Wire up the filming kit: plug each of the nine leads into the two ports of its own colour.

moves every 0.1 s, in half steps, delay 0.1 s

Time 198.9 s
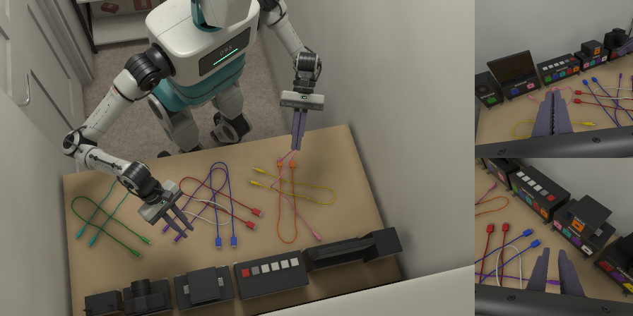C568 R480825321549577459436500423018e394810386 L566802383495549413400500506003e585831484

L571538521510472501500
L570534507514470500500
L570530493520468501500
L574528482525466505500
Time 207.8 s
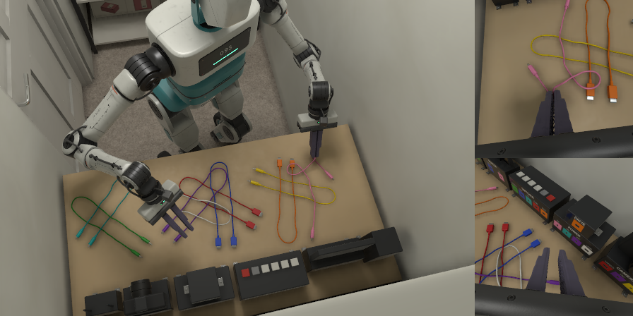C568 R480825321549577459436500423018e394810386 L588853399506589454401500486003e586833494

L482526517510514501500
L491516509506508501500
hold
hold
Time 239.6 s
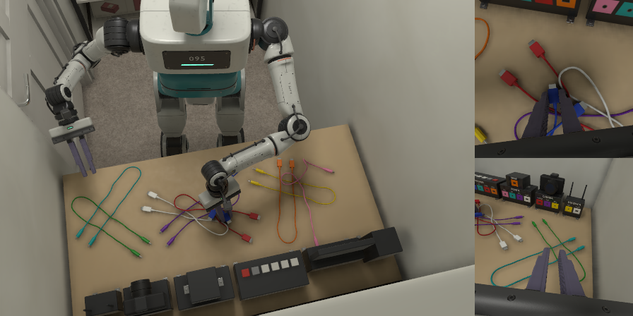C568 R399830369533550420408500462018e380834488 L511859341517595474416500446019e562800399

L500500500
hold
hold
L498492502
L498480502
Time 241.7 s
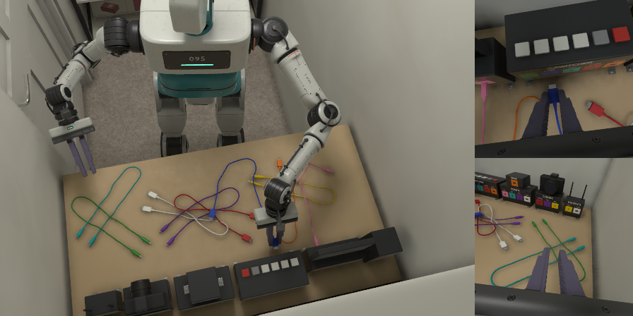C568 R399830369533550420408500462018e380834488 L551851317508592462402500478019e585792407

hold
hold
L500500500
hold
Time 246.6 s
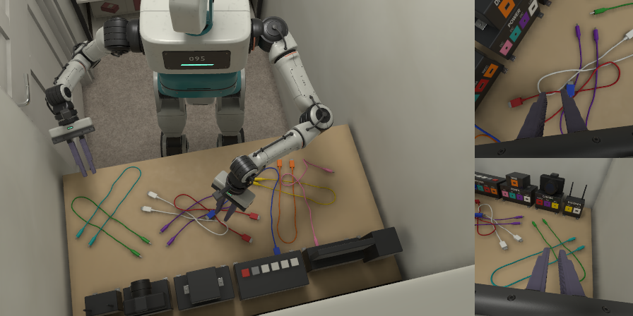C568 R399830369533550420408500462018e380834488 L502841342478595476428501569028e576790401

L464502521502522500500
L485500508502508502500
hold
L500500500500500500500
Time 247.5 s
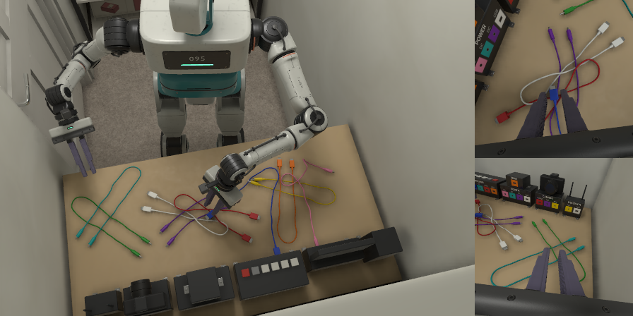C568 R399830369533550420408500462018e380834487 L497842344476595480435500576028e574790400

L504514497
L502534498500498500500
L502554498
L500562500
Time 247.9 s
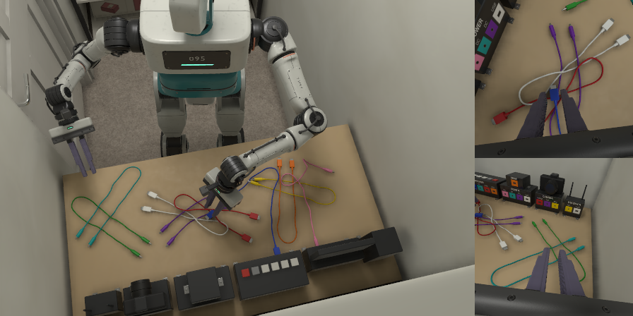C568 R399830369533550420408500462018e380834488 L498849344477595480434500575028e574793401

L500558502
L500540500
L500522500
L500510500
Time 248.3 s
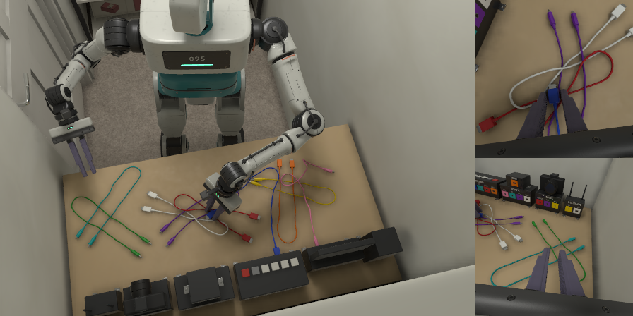C568 R399830369533550420408500462018e380834487 L498858344476595480434500575028e574798403

hold
hold
L500500500500500500490
L500500500500500500490
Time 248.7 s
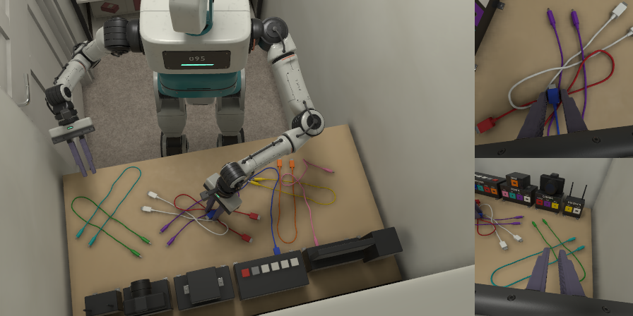C568 R399830369533550420408500462018e380834488 L497858344476595480434500575028e574798403

L500500500500500500490
L500500500500500498490
L500502500500500498490
L500502500500500500490
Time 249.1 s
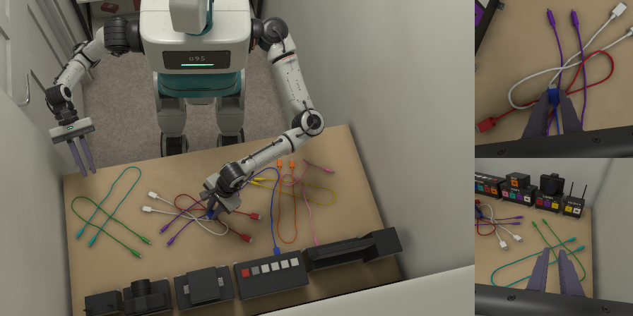C568 R399830369533550420408500462018e380834488 L497858344477595479434500575020e573798402

L502502500500500500490
hold
hold
L502490500
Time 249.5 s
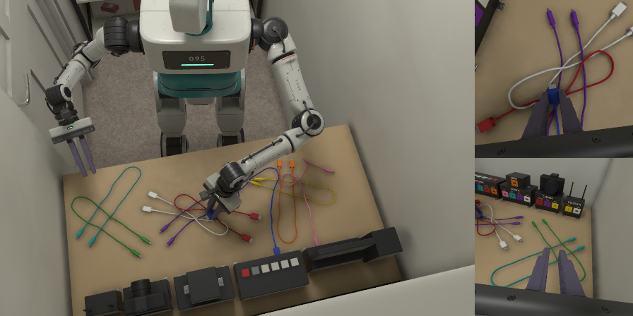C568 R399830369533550420408500462018e380834488 L497858344477595479434500575020e573798403

L504474501
L507446505
L509428509e516462496
L509438507
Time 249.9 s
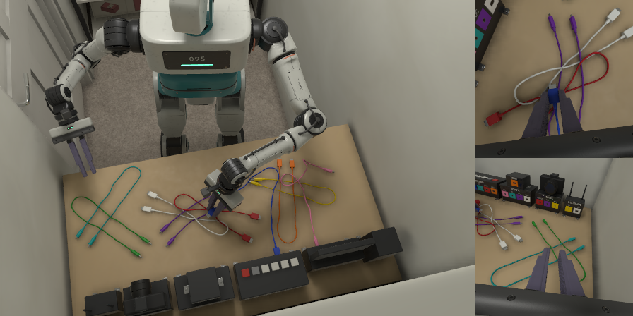C568 R399830369533550420408500462018e380834487 L499848345477595479434501575020e576793402

L505464505
L500484502
hold
hold
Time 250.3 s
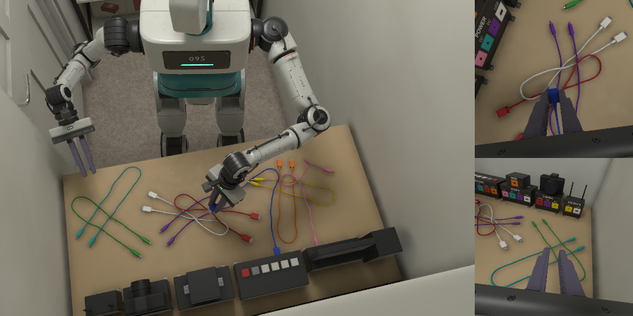C568 R399830369533550420408500462018e380834488 L500843346477595479434500575020e576790402

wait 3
Le492526503
Le483550506
Le475562509
Le469560510
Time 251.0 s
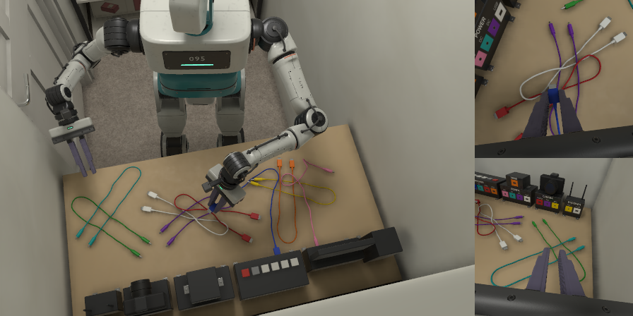C568 R399830369533550420408500462018e380834487 L500843346477595480434500575020e573799403

Le465558511
L500500500e461554511
Le457552514
Le453548514
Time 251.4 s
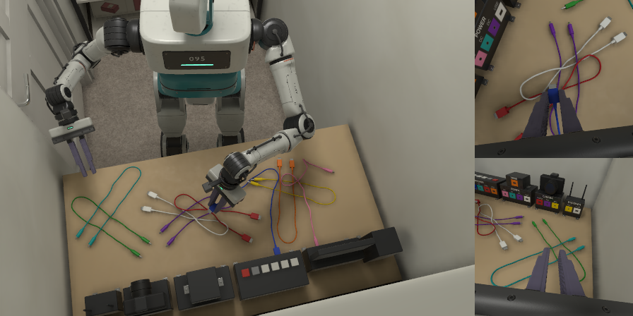C568 R399830369533550420408500462018e380834487 L500843346477595480434500575020e565812406

Le450544515
Le461532511
hold
hold
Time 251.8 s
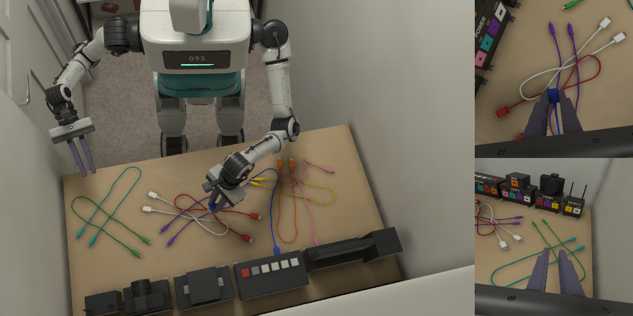C568 R399830369533550420408500462018e380834488 L500843346477595480434500575020e557818408

hold
hold
L508500499500498500500
L522500497500494502500e525494503
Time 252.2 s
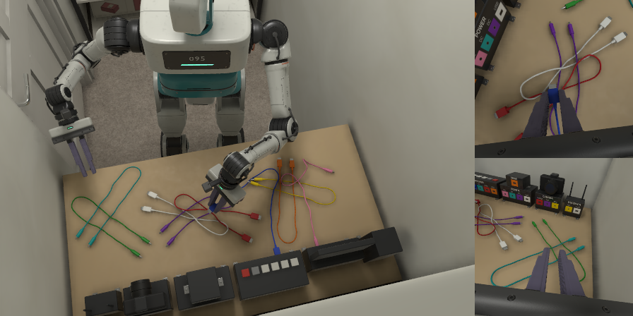C568 R399830369533550420408500462018e380834488 L500843346477595479434501575020e558818408

L552502495500484502500e559484506
L582502491500474502500e579484514
L607502488498468502500
L623502486498464502500
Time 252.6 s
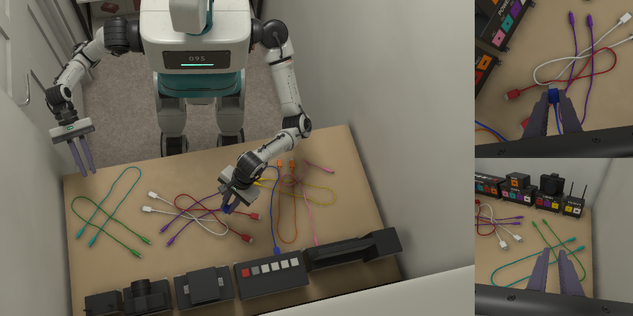C568 R399830369533550420408500462018e380834488 L517843344480595475422500562020e572816411

L629502485498462502500
L629502483498462500500
L629502483498462500500
L631504485498460500500
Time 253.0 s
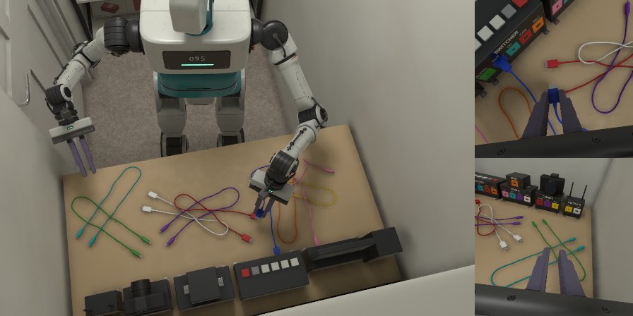C568 R399830369533550420408500462018e380834488 L545843341486594468407499537020e585816420

L631502487496460499500
L629502487496462499500
L629502485498462500500
L629504485498462500500
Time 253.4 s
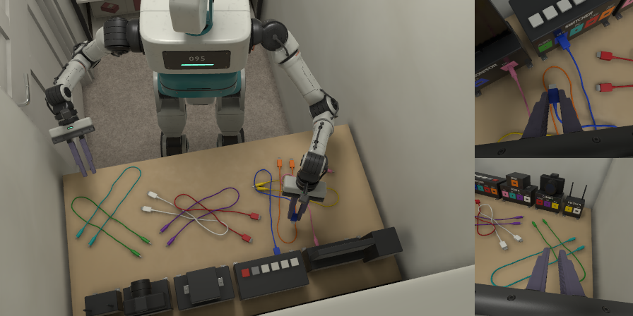C568 R399830369533550420408500462018e380834488 L574844338496593464400499508020e594814427

L627504487496462499500
L619506486496464497500
L594522481498472498500
L565536475498482498500
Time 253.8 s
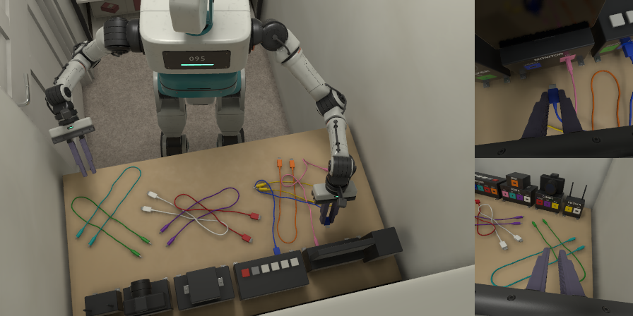C568 R399830369533550420408500462018e380834488 L599847335506593462402499483020e598812430

L534532471498490498500
L514520472
L504508481500500498500
hold
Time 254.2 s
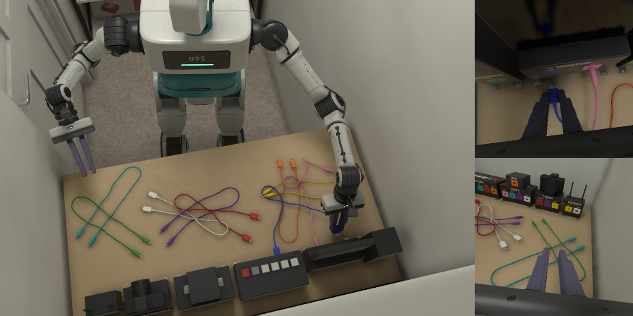C568 R399830369533550420408500462018e380834488 L604852329508592462402500478020e596812426

hold
L500500502
hold
L500500500
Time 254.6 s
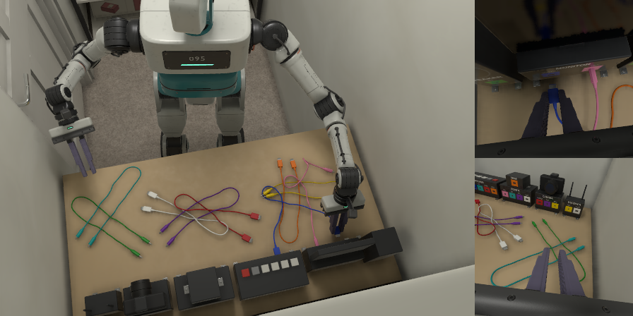C568 R399830369533550420408500462018e380834488 L604852329508592462402500478020e596812427

L499500496
L501500494498500500500
L503498490
L504496485496502499500
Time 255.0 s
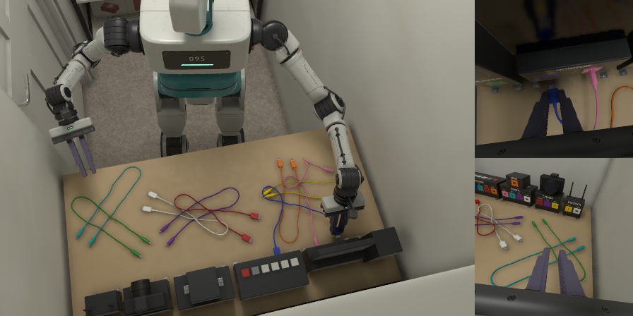C568 R399830369533550420408500462018e380834488 L605851328508592461402500478020e596811426

L504496483
L504498483
L504498483
L502500486
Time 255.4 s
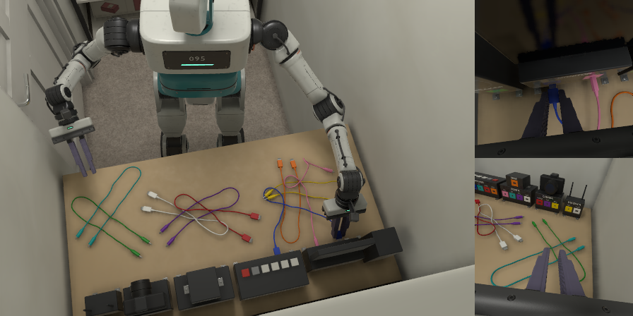C568 R399830369533550420408500462018e380834488 L605851324508591460402500479020e594810423

L504500485
L504500481
L505500475496500499500
L506500469
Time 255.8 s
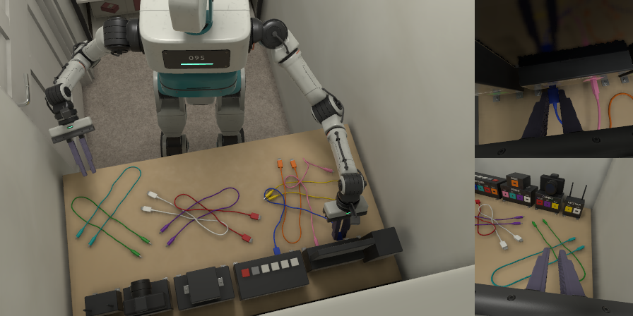C568 R398830369533550420408500462018e380834488 L606851324508592462402500479019e593808421

L507500465
L507500465
hold
hold
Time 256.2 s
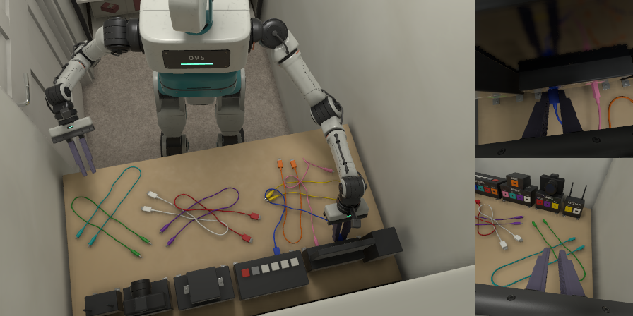C568 R398830369533550420408500462018e380834488 L606851322508592463402500479019e592808419

hold
L504500485
L501500494
L500500498
L498500502
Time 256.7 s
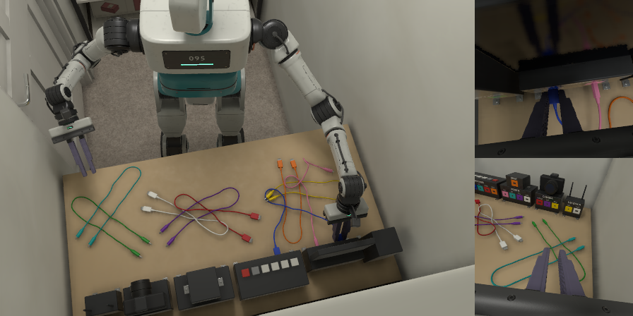C568 R399830369533550420408500462018e380834488 L606851322509592461402500479019e593809421

L498500502
hold
hold
L498500502500500502510
L499500504500500502509
